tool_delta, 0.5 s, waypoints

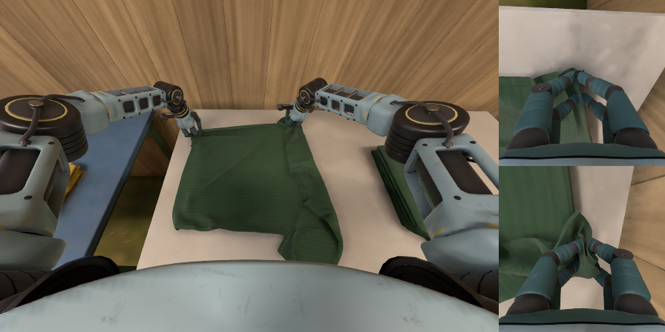R 186 527 569, -8 91 41, 1 -41 91, 0, tips 18 0 130, 19 11 132, -19 8 132, -19 -7 132. L -235 542 514, 9 97 21, 1 -21 98, 0, tips 19 0 129, 19 -12 133, -19 -7 132, -19 4 131. Base. Head 0 58. Camera 573, 0 85 53, 100 0 0

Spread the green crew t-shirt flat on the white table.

R500501514500500500501t501525481i500457467m500458465r500541465 L501499499t499473481i500547462m500542463r500460465 B500500500 E500500
